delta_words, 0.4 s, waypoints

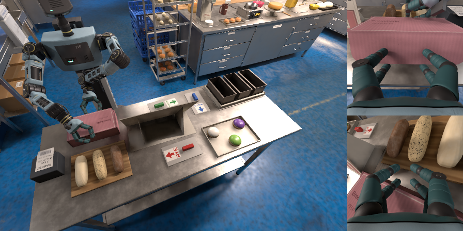R -455 781 455, 69 62 -36, -67 36 -65, 20, tips 19 -18 131, 19 18 131, -19 19 131, -19 -18 131. L -510 797 667, 34 42 -84, -93 0 -37, 68, tips 18 42 131, 19 -42 131, -19 -42 131, -19 42 131. Base. Camera 863, 2 78 63, 100 -2 0

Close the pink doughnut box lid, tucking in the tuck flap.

R down 1 tipaway 0 open 1i500500500m500500500r500499499 L right 10 up 39 near 23 tipaway 1 close 1t501500500i500500500m500499499r500500500
